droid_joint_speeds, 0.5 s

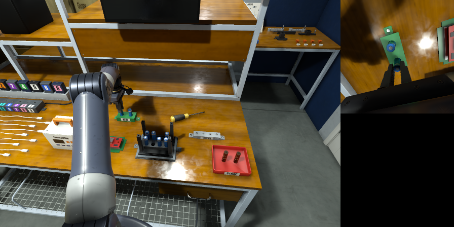R joints -16 70 36 1 75 -74, 679 183 68, -1 1 -100, -100 -1 1, 17. Torso joints 575. Base. Camera -9 -187 710, 72 11 -68, 13 -99 -3

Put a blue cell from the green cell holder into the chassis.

[0.01, -0.22, 0.00, 0.00, 0.22, -0.01, 1.00, 0.000, 0.000, 0.000, 0.000]
